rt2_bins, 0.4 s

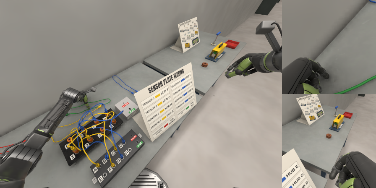R 467 -357 342, 30 36 -88, 77 -64 0, 11, tips 18 29 107, 17 66 108, 7 44 74, -10 40 66, -21 39 59. L 565 378 13, 2 -2 -100, -89 -46 -1, 52, tips 14 1 124, 15 -89 125, 6 -44 73, -10 -40 65, -21 -39 59. Base. Head 0 48. Camera 100 -1 619, 67 0 -74, 0 -100 0

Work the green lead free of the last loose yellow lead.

0 128 128 128 128 128 128 225 128 128 128 128 128 128 128 128 128 128 128 128 128 128 128 128 128 140 128 128 128 171 128 124 128 128 131 126 128 128 126 128 128 126 128 128 127 128 128 128 128 128
